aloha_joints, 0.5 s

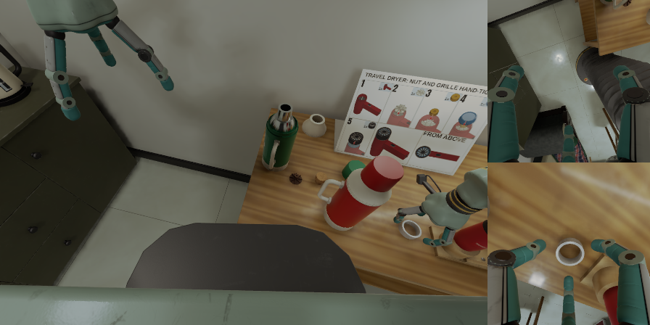R joints 79 87 -112 109 -122 68 -69, 311 -504 47, 0 1 -100, -24 -97 -1, 80, tips 0 -48 146, 41 24 147, -42 24 147. L joints 120 45 -86 110 -110 134 -69, 397 214 450, 0 0 -100, 0 -100 0, 142, tips 0 82 147, 71 -41 147, -71 -41 147. Torso joints 412. Base. Camera 96 0 656, 57 1 -82, 2 -100 0
[2.100, 0.791, -1.499, 1.926, -1.914, 2.334, -1.210, 1.00, 0.000, 0.082, 0.147, 0.071, -0.041, 0.147, -0.071, -0.041, 0.147, 1.374, 1.517, -1.963, 1.904, -2.122, 1.190, -1.203, 0.56, 0.000, -0.048, 0.146, 0.041, 0.024, 0.147, -0.042, 0.024, 0.147, 0.412, 0.000, 0.000, 0.000]

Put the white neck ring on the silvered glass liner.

[2.100, 0.791, -1.499, 1.926, -1.914, 2.335, -1.210, 1.00, 0.000, 0.082, 0.147, 0.071, -0.041, 0.147, -0.071, -0.041, 0.147, 1.361, 1.524, -1.970, 1.904, -2.132, 1.173, -1.197, 0.57, 0.000, -0.049, 0.146, 0.041, 0.024, 0.147, -0.042, 0.024, 0.147, 0.412, 0.000, 0.000, -0.001]
